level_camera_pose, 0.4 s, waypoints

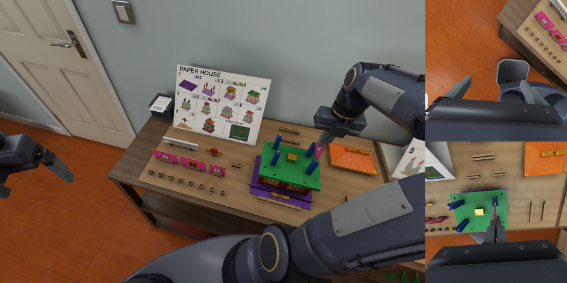R 342 464 371, 0 100 0, 96 0 -29, 2. L -367 365 182, 0 100 0, 96 0 29, 110. Base. Camera 727, 0 78 63, 100 0 0
R585616343500600500596500471002 L408591296500600500596500529110 B500500500

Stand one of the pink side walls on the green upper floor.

R585628343500600500596500471000
